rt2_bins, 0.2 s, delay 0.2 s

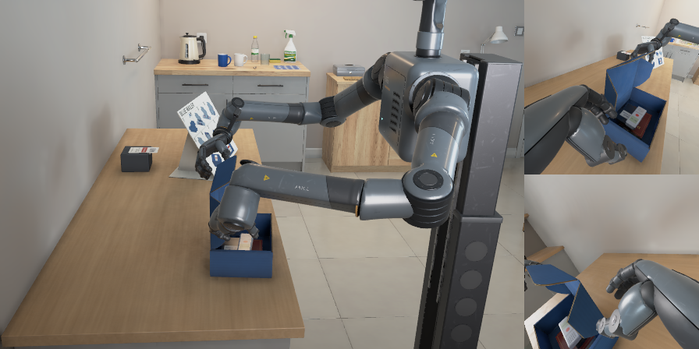R 595 -145 994, -35 75 -55, 91 41 -3, 44, tips 16 16 124, 26 77 125, 6 77 125, -15 78 121. L 508 242 977, -42 -54 -73, -79 62 -1, 45, tips 17 -16 124, 26 -78 125, 6 -77 125, -15 -78 121. Base. Camera 482 1375 1519, -1 -94 -34, -100 0 3

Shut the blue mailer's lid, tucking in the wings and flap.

0 128 128 128 128 128 128 138 128 128 128 128 128 128 128 128 128 128 128 128 149 125 133 116 139 144 135 128 128 128 128 128 128 128 128 128 128 128 128 128 128 128
